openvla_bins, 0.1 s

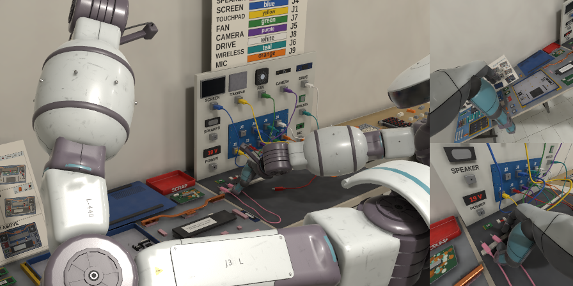R 69 144 1987, -56 69 45, 25 -37 89, 17, tips 24 32 133, 25 84 136, 9 54 93. L -247 -41 1167, -1 93 38, 63 30 -72, 119, tips 21 14 152, 30 -130 154, 6 -130 154. Base. Camera 887, 1 -93 -38

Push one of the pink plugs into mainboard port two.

133 128 130 128 138 133 37 128 128 128 128 128 128 128 128 128 128 128 128 128 128 128 255 128 128 128 128 128 128 128 128 128 128 128 128
